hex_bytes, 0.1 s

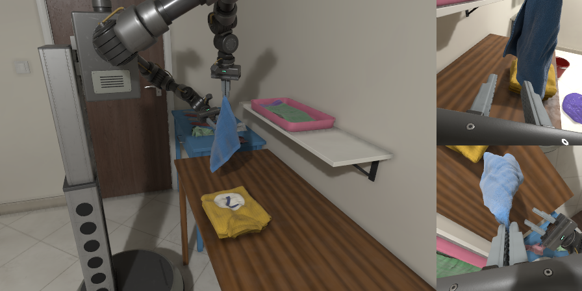R 34 248 1155, 3 98 21, -96 -3 28, 3. L 6 421 1281, 51 28 -82, -86 12 -49, 35. Base. Camera 699, 0 38 93, 100 -1 0

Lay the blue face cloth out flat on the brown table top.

800800800800800800F7580B7D78AC7C7828828ADA800800800
